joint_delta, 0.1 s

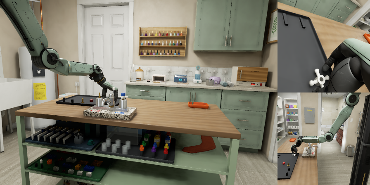R joints 3 22 63 -21 -53 37, 716 -76 849, 0 0 -100, 85 -53 0, 29, tips 20 22 149, 20 89 150, 8 52 90, -14 49 80. Torso joints 796. Base. Camera -340 -804 1143, 89 42 -17, 43 -90 2

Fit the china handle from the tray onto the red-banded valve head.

R500498497499508500495t500504500i500497500m500500499r500500500 B500500500
